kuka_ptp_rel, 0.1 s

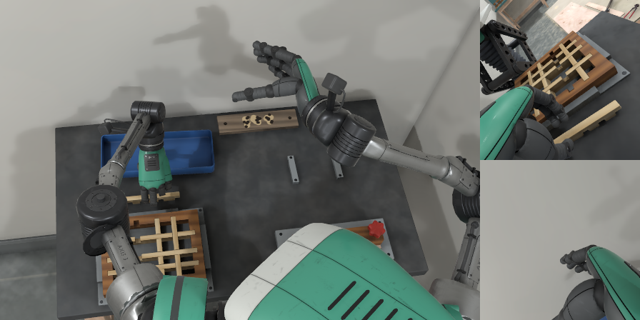R joints 103 24 -58 113 -127 72 -43, 437 125 608, 23 94 -25, 97 -25 -7, 96, tips 15 -12 123, 21 106 124, 4 106 125, -13 107 122, -28 104 102. L joints 75 38 -87 49 99 -108 -156, 472 334 48, 0 0 -100, 98 20 0, 24, tips 16 -28 123, 24 -67 125, 6 -67 125, -10 -40 65, -21 -39 59. Torso joints 301. Base. Camera -225 154 1459, 50 -2 -87, 7 -100 6

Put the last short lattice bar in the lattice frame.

L: PTP_REL {A1 -0.36, A2 -0.53, A3 -0.03, A4 -0.76, A5 -0.16, A6 0.36, A7 -0.31}
L: GRIP(20.7)
L: SET_index({index_x 0.0, index_y 2.0, index_z 0.7})
L: SET_middle({middle_x 0.0, middle_y 2.0, middle_z 0.7})
L: SET_ring({ring_x 0.0, ring_y 0.3, ring_z 1.3})
L: SET_little({little_x 0.1, little_y 0.0, little_z 1.4})
